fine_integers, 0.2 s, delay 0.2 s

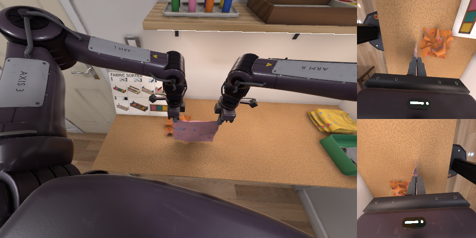R 498 -91 249, 0 0 -100, -98 -18 0, 2. L 457 124 248, 0 0 -100, 98 19 0, 2. Base. Camera 128 19 728, 57 15 -81, 26 -97 0
49843,-9061,24885,-24166,20051,-13,239,45724,12396,24763,20046,24176,23,242,0,0,0

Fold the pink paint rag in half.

48641,-9474,22255,-24159,20041,-19,0,44547,12303,22146,20037,24169,41,0,11,-18,3
